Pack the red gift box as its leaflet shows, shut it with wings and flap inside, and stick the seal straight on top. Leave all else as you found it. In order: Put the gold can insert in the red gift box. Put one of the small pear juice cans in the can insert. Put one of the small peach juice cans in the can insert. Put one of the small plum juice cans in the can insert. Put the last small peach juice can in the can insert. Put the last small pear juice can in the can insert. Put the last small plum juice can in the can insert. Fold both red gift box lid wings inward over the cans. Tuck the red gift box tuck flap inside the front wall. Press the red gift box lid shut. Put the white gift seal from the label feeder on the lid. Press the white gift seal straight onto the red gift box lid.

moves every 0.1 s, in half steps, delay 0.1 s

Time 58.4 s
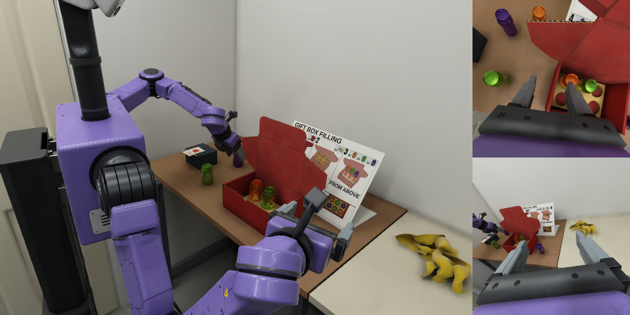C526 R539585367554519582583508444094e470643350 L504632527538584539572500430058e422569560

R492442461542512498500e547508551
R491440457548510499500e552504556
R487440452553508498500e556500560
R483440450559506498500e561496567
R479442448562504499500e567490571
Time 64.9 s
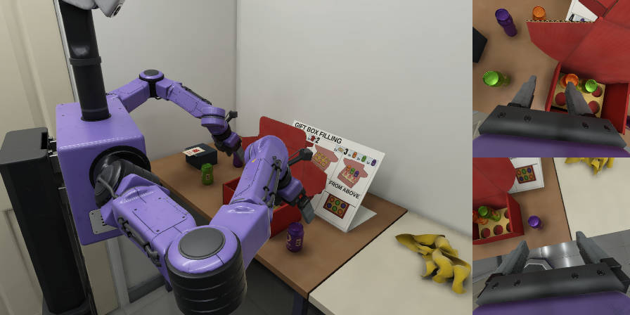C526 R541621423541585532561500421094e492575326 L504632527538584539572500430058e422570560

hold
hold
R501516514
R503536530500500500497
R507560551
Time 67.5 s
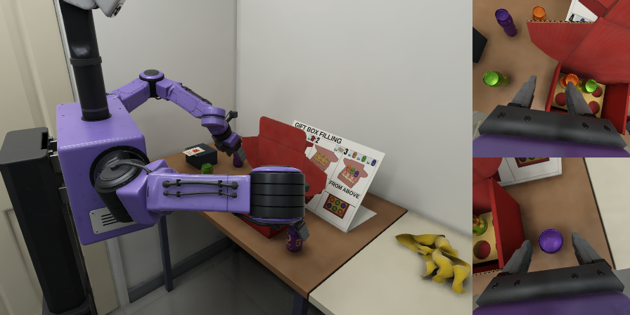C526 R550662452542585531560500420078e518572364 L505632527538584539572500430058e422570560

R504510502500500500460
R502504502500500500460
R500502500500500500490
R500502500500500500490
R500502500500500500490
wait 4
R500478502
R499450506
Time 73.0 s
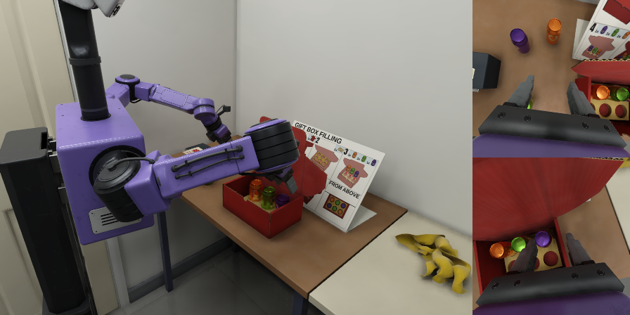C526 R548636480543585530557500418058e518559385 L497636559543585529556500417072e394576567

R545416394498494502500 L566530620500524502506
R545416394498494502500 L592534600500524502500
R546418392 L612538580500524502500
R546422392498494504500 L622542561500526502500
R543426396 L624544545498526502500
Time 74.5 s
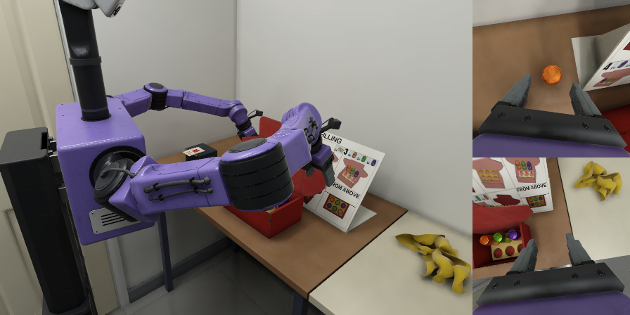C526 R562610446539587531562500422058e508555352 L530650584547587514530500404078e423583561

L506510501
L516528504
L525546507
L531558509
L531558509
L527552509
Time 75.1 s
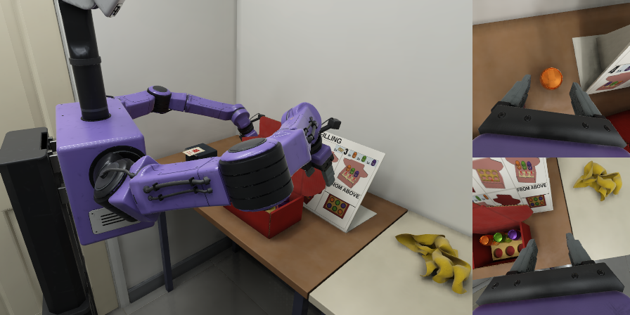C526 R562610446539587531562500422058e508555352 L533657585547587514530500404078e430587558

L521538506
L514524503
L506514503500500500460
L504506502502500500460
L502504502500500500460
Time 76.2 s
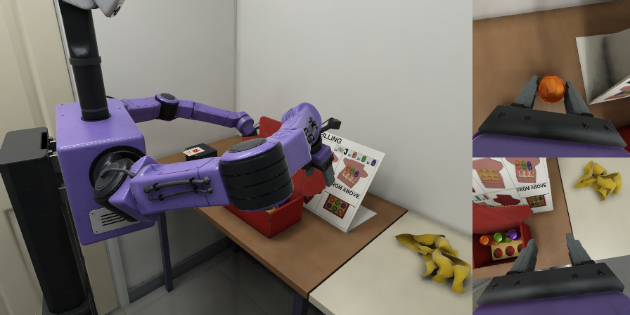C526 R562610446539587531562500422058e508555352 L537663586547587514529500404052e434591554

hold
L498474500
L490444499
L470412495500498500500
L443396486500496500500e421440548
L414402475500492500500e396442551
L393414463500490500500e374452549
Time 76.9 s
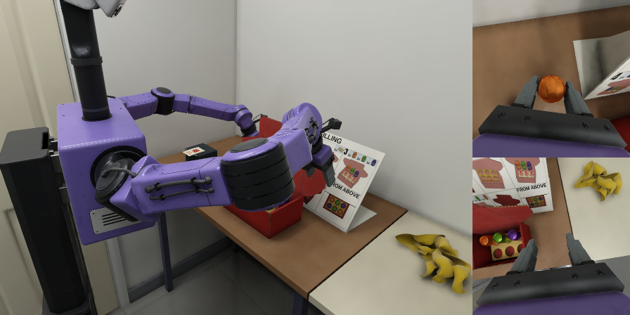C526 R562610447539587531562500422058e508555352 L532651585547587515531500405052e424583561

L381432449500490500500e369462540
L380446437500490500500
L384456421498490500500
L393460406498490502500
L409464390498490502500
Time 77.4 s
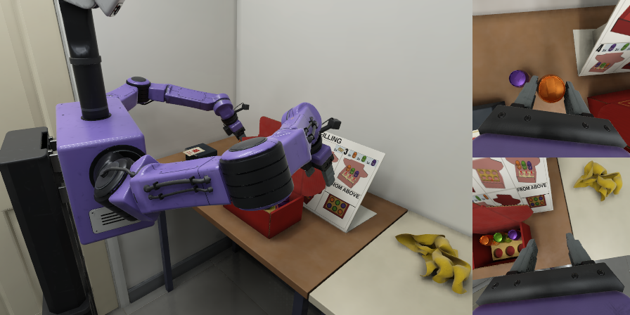C526 R562610447539587531562500422058e508555352 L510639574546587519537500407052e400577567

L427466378500492502500
L454472366500492500500
L479476361500492500500
L505484356500490500500
L525486356500492500500
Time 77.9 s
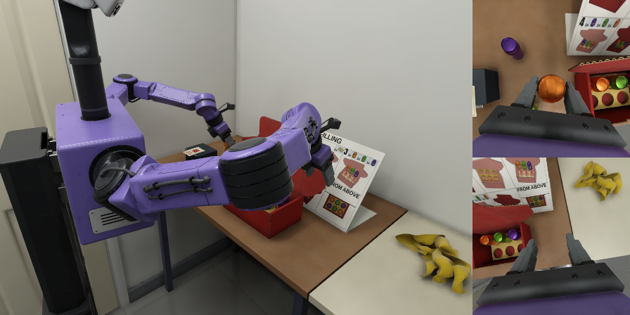C526 R562610447539587531562500422058e508555352 L499633550545587521543500410052e397574567

L541492360500492500500
L553494363500492500500
L561496366500492500500
L564498368500492500500e636488446
L568500368500494500500
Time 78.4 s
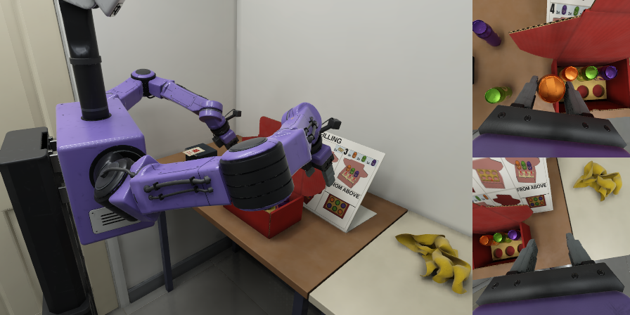C526 R562610447539587531562500422058e508555352 L507632524543587524548501412052e422569560

L570500369500494500500
L572500369498494498500
L572502371498492498500
L572502373500492498500
L569504381500492498500
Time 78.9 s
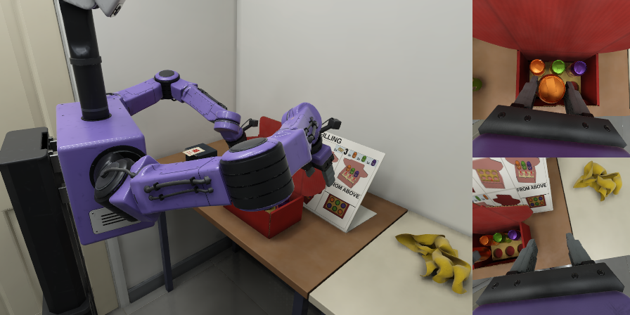C526 R562610447539587531562500422058e508555352 L521633498541587526553500415052e446568543

L559502398500494498500
L545500420
L527498451
L513498475
hold
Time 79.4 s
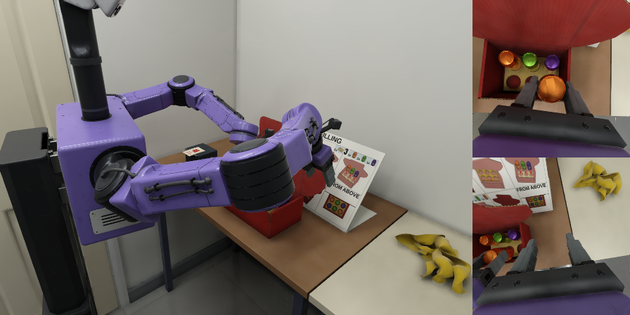C526 R562610446539587531562500422058e508555352 L531633481541587528555500417052e456569529

L500498500500498500500
hold
hold
L506530505500500500500
L509560507
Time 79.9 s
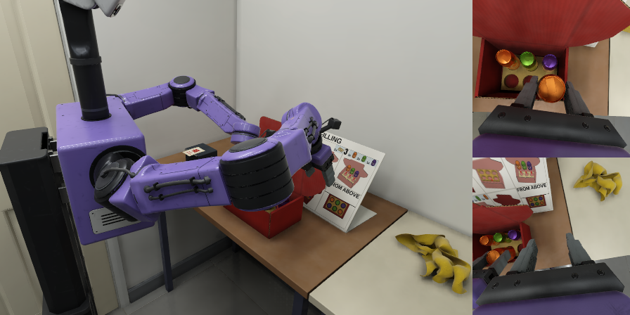C526 R562610446539587531562500422058e508555352 L531633481541587528556500417052e457569529

L509598509
L508614505
L502614502
L500602500
L498582500
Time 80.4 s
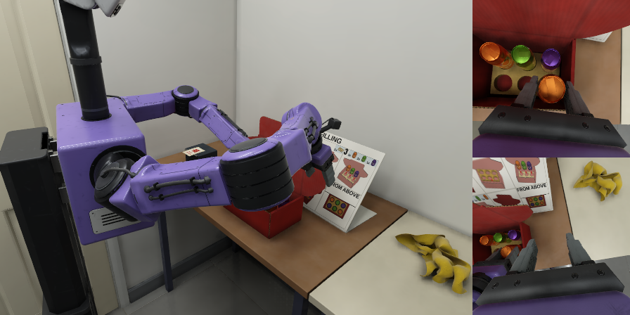C526 R562610447539587531562500422058e508555352 L533652482540587528556500417052e459581527

L498562500
L498540500
L498522500500500500510
L498510500500500500506
hold
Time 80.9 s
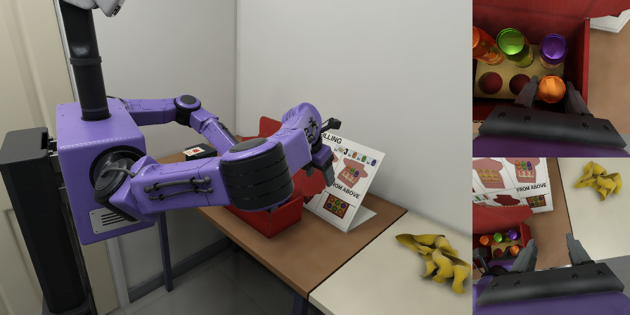C526 R562610447539587531562500422058e508555352 L533662482541587528556500417061e459586526

L500502500
hold
hold
L496472498
L490444495
L485416494
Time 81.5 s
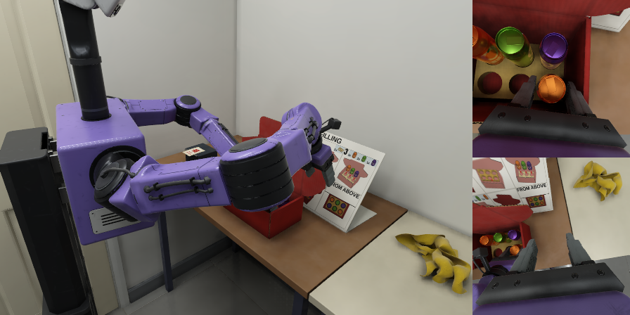C526 R562610446539587531562500422058e508555352 L533661482541587528556500417058e459584527

L476406497
L462416518500496500500
L445436542500492502500
L428466573498490502500
L415488596498488502504
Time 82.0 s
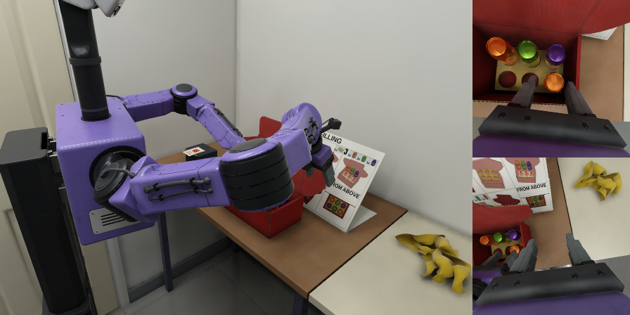C526 R562610446539587531562500422058e508555352 L526646484540587528558500418058e454574535

L408500609498486502500
L404504612500486502505
L401504614500484504500
L399504614500486504505
L399504614498486504500
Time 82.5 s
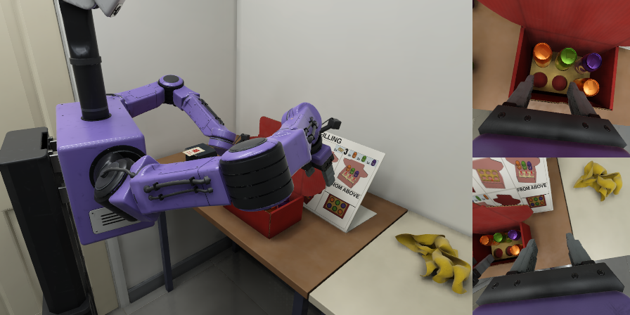C526 R562610447539587531562500422058e508555352 L509645505537588531564499423072e436572553

L399506614498486504504
L401510614498484502500
L401512614500484502500
L401516614500484502500
L402516612500484504500
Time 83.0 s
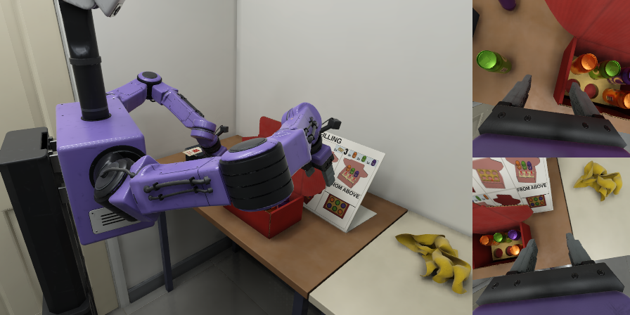C526 R562610447539587531562500422058e508555352 L490646527533588533571499430076e410573565

L402516610498484504500
L406516607498482504503
L420514590500484502500
L438512570500488502500
L459508544500492502500
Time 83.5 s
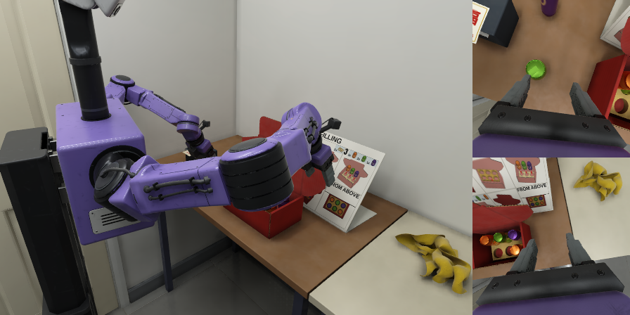C526 R562610447539587531562500422058e508555352 L473649548529589535578499438079e384578566

hold
hold
hold
L500500502
hold
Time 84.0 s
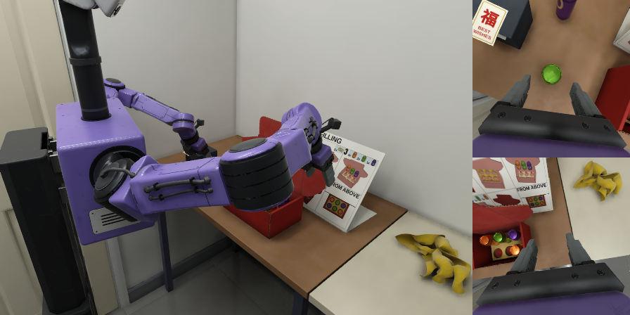C526 R562610446539587531562500422058e508555352 L469650552527590535580500440079e380579566

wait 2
L507520507
L512540515
L516558522
L518562524
L516558522
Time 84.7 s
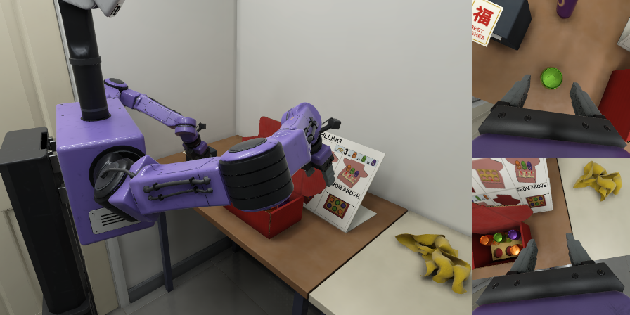C526 R562610446539587531562500422058e508555352 L471657555527590535580500440079e384580566

L514548520e522512504
L509532513
L505518507500500500460
L504508504500500500460
L502504502500500500460
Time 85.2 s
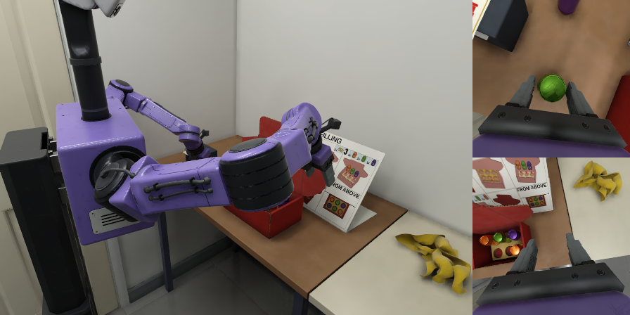C526 R562610446539587531562500422058e508555352 L473663557527590536580500440052e387581567

L502504500500500500490
L502504500500500500490
L502504502500500500490
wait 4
L502476500
L505446494
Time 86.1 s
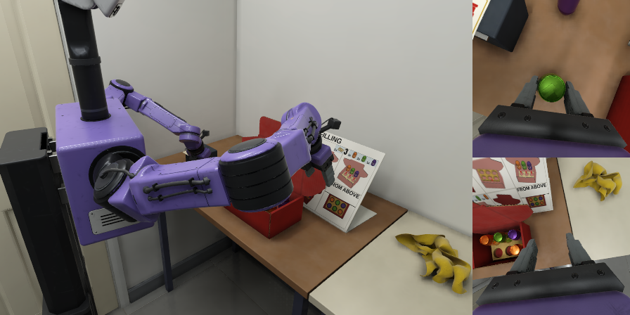C526 R562610446539587531562500422058e508555352 L473663557526590536580501440052e387581567

L518416478500502498500
L531400453500506498500
L550406427500508500500
L564416408500512500500
L575424399500512500500
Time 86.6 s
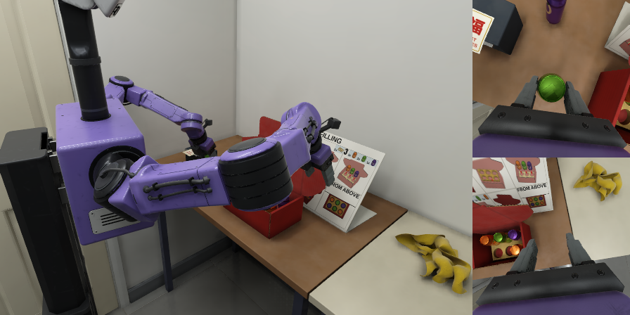C526 R562610446539587531562500422058e508555352 L480646548528590535578500437052e393575567

L578426394500514500500
L580430392500512500500e615458478
L578438388500514500500
L583454382500514500500
L585468380500514498500
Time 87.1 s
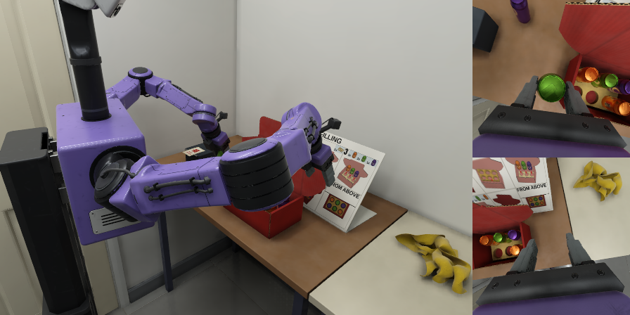C526 R562610447539587531562500422058e508555352 L495634527530590532572501431052e415567562

L589484379500512498500
L589494379500512498500
L589502381498510498500
L585506384498510498500
L573508401498510498500
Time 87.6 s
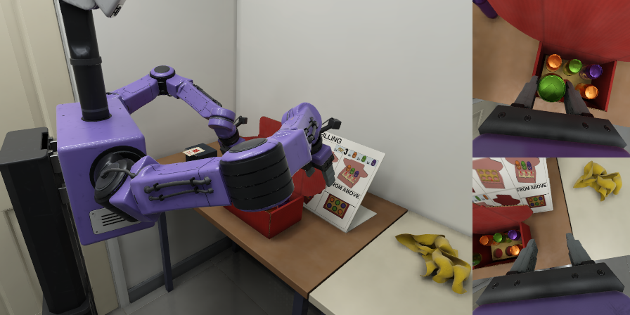C526 R562610446539587531562500422058e508555352 L512632504533590530567500426052e439565549

L556506424
L535504453
hold
L507500493
hold
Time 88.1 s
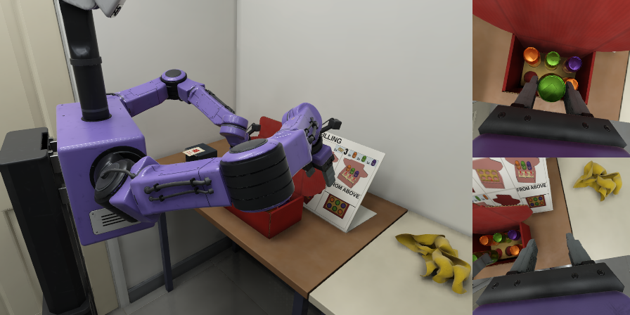C526 R562610446539587531562500422058e508555352 L520633494534590528564500423052e448566541

hold
hold
L506528505
L509560509502500500500
L509596509
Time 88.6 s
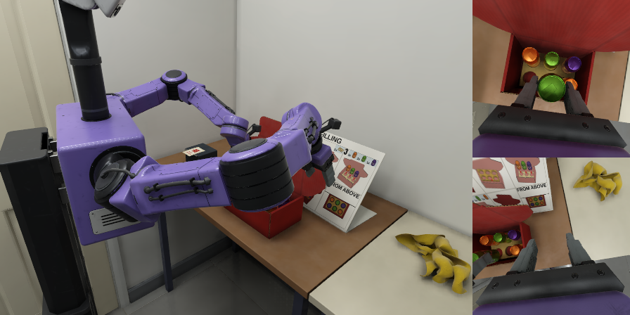C526 R562610446539587531562500422058e508555352 L520635494534590528564499423052e448567541

L505614507
L502614502500502500500
L498602500
L498580500
L498562500
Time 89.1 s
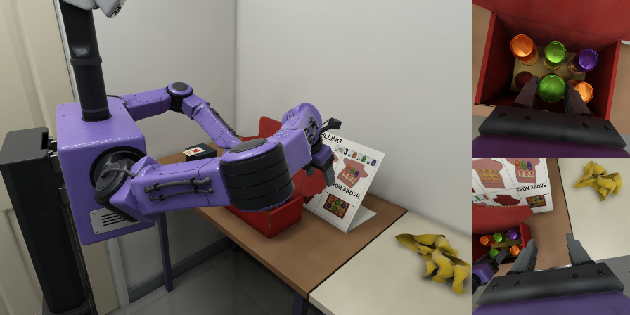C526 R562610446539587531562500422058e508555352 L521657495534589529564500423052e451579539

L498540500
L500524500500500500510
L500510500500500500506
hold
hold
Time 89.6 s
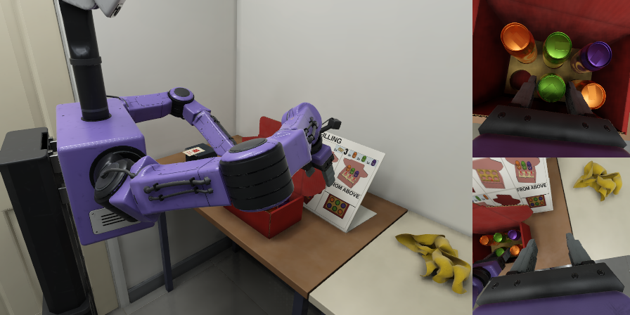C526 R562610446539587531562500422058e508555352 L521663495534589529564500423058e452582539

L498500500
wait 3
L496470496
L491442493
L487416493
L482408502
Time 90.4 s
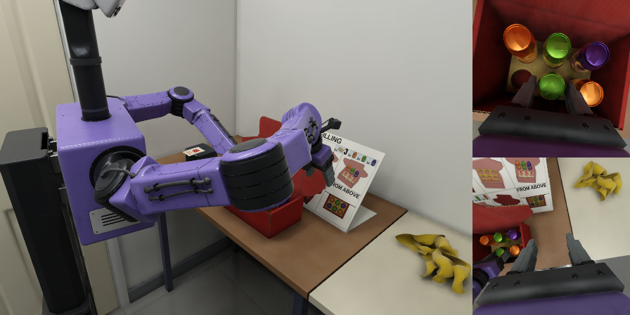C526 R562610447539587531562500422058e508555352 L521658495534589529564500423058e451578539

L475420526500498500500
L468438555
L462468591
L458488616500498500503
L458500634
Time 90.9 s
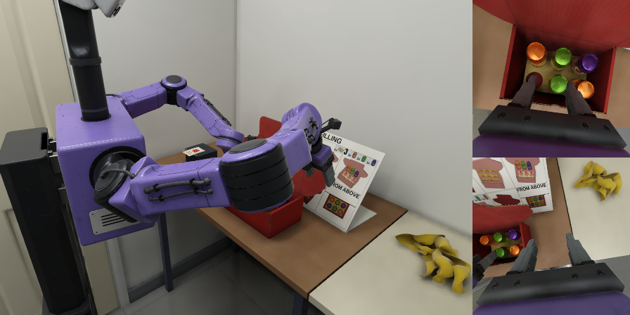C526 R562610446539587531562500422058e508555352 L516645501535589529564500423058e444572546

L457504640502496500507
L457504640
L455506640502496500504
L449512637
L443520635500496500504
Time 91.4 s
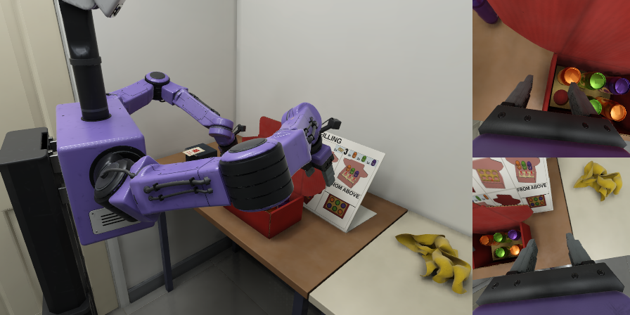C526 R562610446539587531562500422058e508555352 L507646530534589530566500425070e421572561

L441526635
L445530635500496500504
L461526639502496500500e414526519
L477518642502496498500
L499508645502494498500
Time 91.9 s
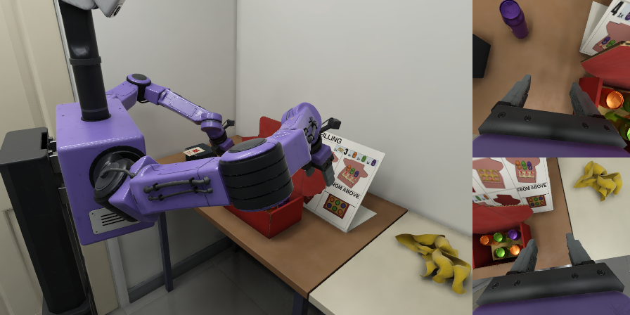C526 R562610447539587531562500422058e508555352 L498651557534589531567500426078e403577566

L513500646502494498500
L523494643502494498500
L528490636
L526490615502496498500
L521490591
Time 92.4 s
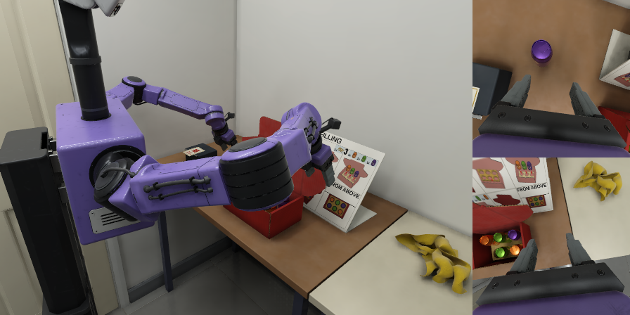C526 R562610447539587531562500422058e508555352 L501651584533589532570500428078e402578567

L512492558
hold
hold
hold
L500500500
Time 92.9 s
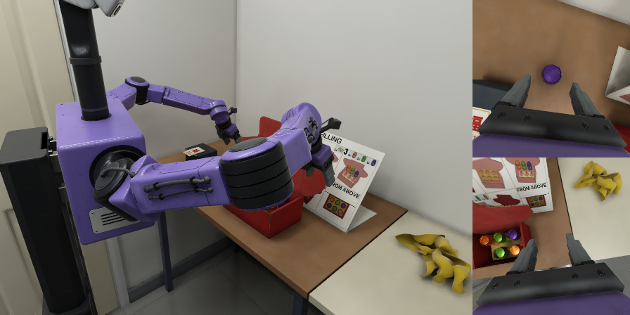C526 R562610446539587531562500422058e508555352 L503650594533588533570500429078e404578566

hold
L502504500
L507520507
L513540513
L518556520
L522560522500498500500
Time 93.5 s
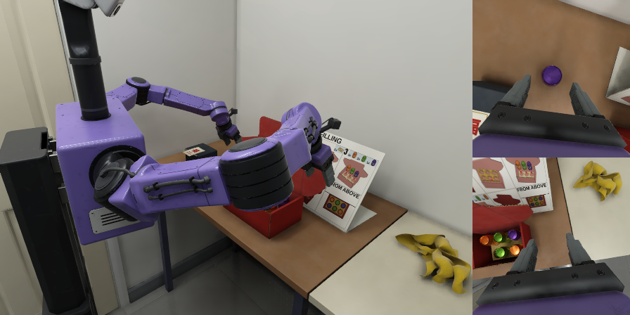C526 R562610446539587531562500422058e508555352 L503652595533588533570500429078e406579566

L520556520
L518548518
L513532511
L505518507500500500460
L504508502500500500460
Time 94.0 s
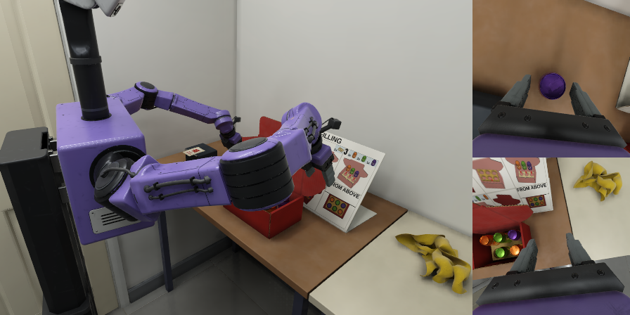C526 R562610447539587531562500422058e508555352 L507663599533588533571500430078e413583565

L502504502500500500460
L500502502500500500490
L500502502500500500490
L500502502500500500490
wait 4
L500472500
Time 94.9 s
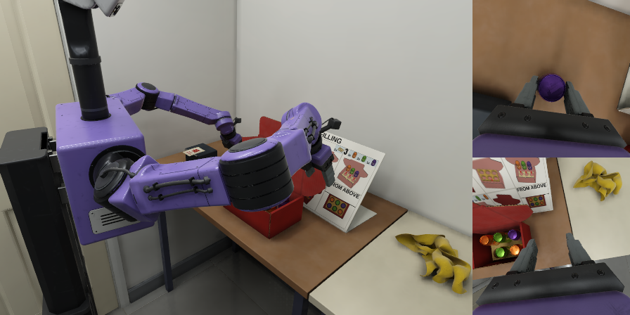C526 R562610446539587531562500422058e508555352 L508663599533588533571500430052e413584564

L497442494
L491412471
L480402442
L468412408
L460426385
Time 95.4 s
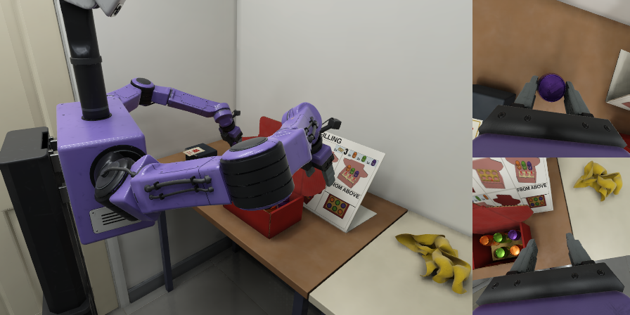C526 R562610447539587531562500422058e509555352 L505650592533588534571500430052e407577566

L460440369
L462446361e464482502
L469450356
L477452353
L490458350
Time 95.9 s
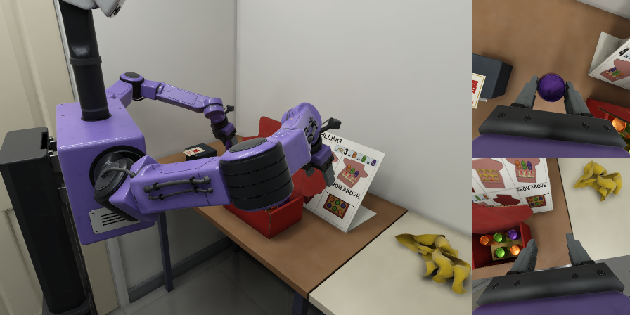C526 R562610447539587531562500422058e508555352 L498639566533588534571500430052e400573566

L500464347
L512472346
L522476347500500500500
L530482348
L536486349
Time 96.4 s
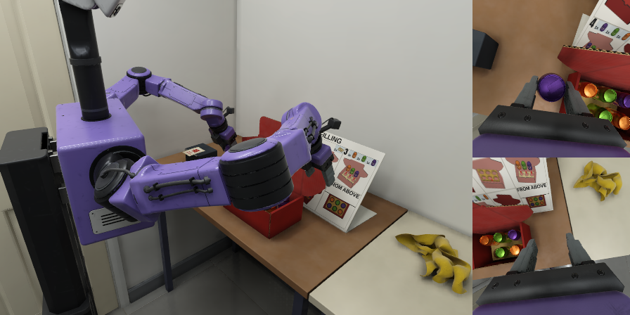C526 R562610447539587531562500422058e508555352 L500634540533588534571500430052e409568564

L540492351
L541496360
L535502379
L526506404
L514506439498498498500
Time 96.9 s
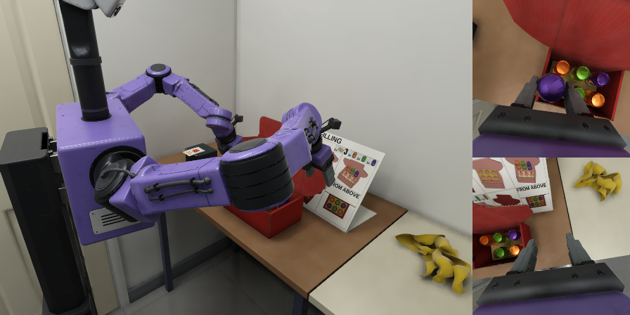C526 R562610446539587531562500422058e508555352 L508633511532588534571501430052e434563552

hold
hold
L500498498500500500500
L500498500
hold
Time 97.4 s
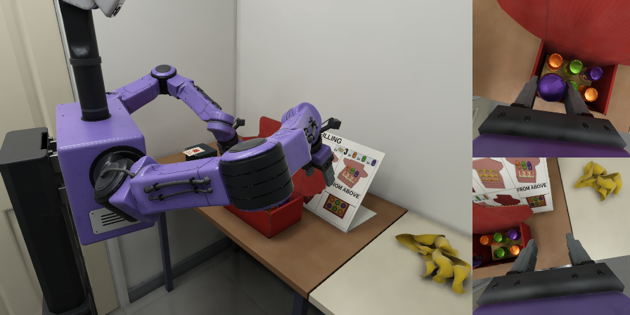C526 R562610447539587531562500422058e508555352 L508633508533588534572500430052e437564550

L500504500
L506528505
L509560507
L511594507e520556498
L508614505
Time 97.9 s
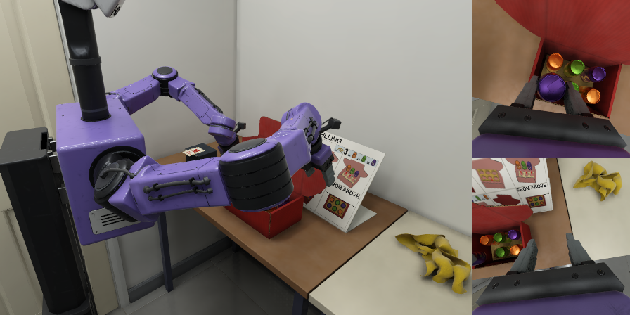C526 R562610446539587531562500422058e508555352 L510641508532588534572500431052e439568550

L504614502
L500602500
L498580500
L496562500
L498540498
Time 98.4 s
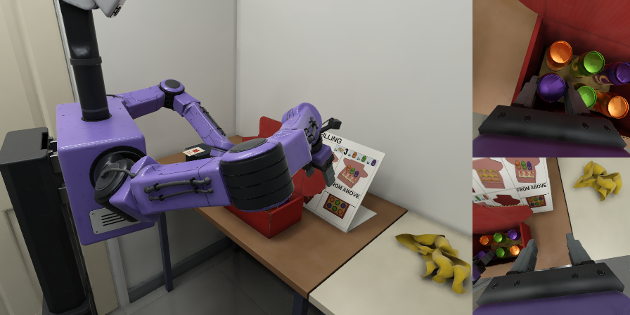C526 R562610446539587531562500422058e508555352 L510659509532588534572500431052e442577549

L498524498500502500510
L500510500500502500506
L498504500
hold
hold
hold
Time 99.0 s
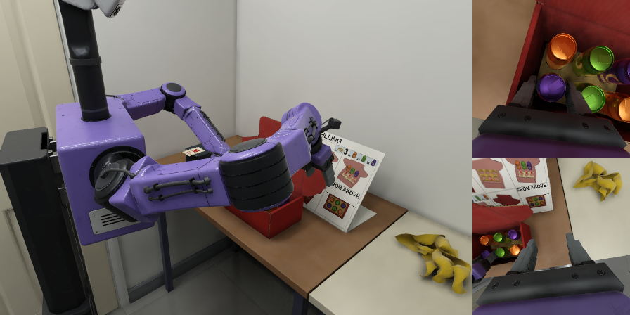C526 R562610446539587531562500422058e508555352 L510663509533588533571500430058e442580549

R506500505500494498500 L496470496
R513502511502490498500 L491440493
R520504518504484498500 L487406495500504500500
R526506525506480499500 L482392502500510500500
R531506529506474497500 L482396520500522500500
R533508534506472497500 L480414538500534500500
